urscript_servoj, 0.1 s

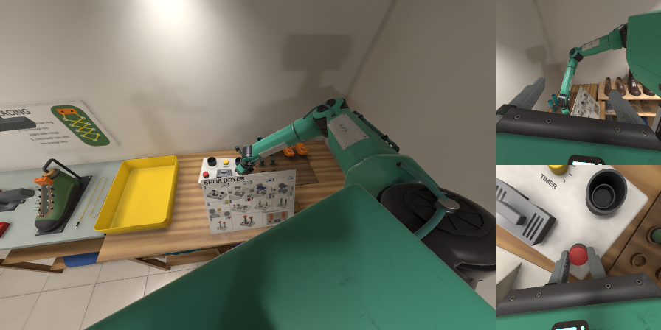R joints 75 37 -123 82 -112 37 44, 611 -256 82, 23 7 -97, 32 -95 0, 30. L joints 33 43 1 121 131 -78 125, 423 205 665, -10 -99 -11, -92 13 -37, 110. Torso joints 853. Base. Head -27 52. Camera 113 -32 858, 55 -28 -79, -46 -89 0
servoj([1.3022, 0.6396, -2.1400, 1.4296, -1.9580, 0.6423, 0.7654]) # right
rq_move(186) # right
servoj([0.5699, 0.7498, 0.0252, 2.1182, 2.2779, -1.3684, 2.1799]) # left
rq_move(0) # left
set_torso([0.853])
set_base([0.000, 0.000, 0.0000])
set_head([-0.4726, 0.9075])

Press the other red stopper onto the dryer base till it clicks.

servoj([1.2579, 0.5937, -2.1566, 1.3404, -1.9316, 0.5920, 0.7383]) # right
rq_move(208) # right
servoj([0.5843, 0.7432, 0.0067, 2.0979, 2.2700, -1.3723, 2.1753]) # left
set_torso([0.852])
set_base([0.000, 0.000, -0.0001])
